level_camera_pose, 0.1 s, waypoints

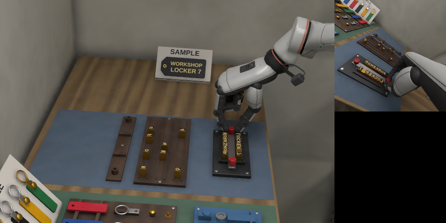R 185 761 1206, -6 100 1, -99 -6 11, 1, tips 22 50 175, 23 82 177, 9 64 88, -14 61 79, -31 59 72. Base. Camera 799, 1 51 86, 100 -3 0
R546690551494600501401494511001t500500500i500500500m500500500r500500500l500500500 B500500500

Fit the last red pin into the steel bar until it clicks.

R546690551494600501401494510000t504536485i507465483l501499501 B499500500
